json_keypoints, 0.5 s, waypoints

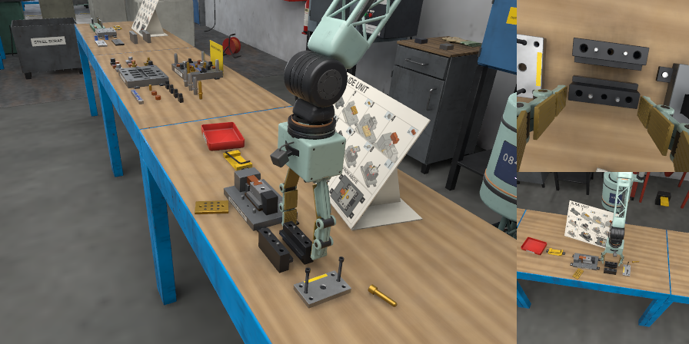R 900 35 43, -1 0 -100, -1 -100 0, 111. Camera 1316 643 580, -40 -79 -47, -90 44 1
{"arm": {"points": [900.7, 35.8, 162.8, 900.1, 100.7, 42.6, 899.3, -29.8, 43.0]}}

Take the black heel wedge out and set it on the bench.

{"arm": {"points": [902.3, 4.9, 223.7, 918.4, 43.4, 103.5, 886.1, -34.4, 103.8]}}
